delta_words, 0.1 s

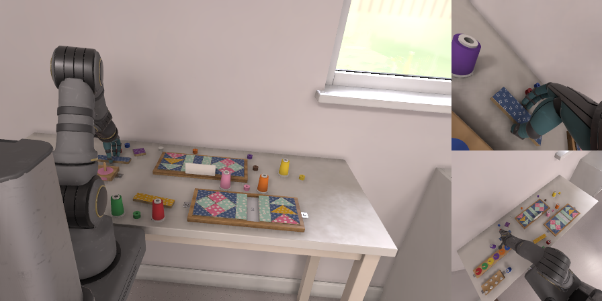R -363 551 969, 0 100 0, 5 0 100, 39, tips 12 14 105, 20 65 105, 6 66 106. Base. Camera 567, 3 46 89, 100 -7 0

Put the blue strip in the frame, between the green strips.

R down 2 open 1t500500500i500500500m500500500 B500500500
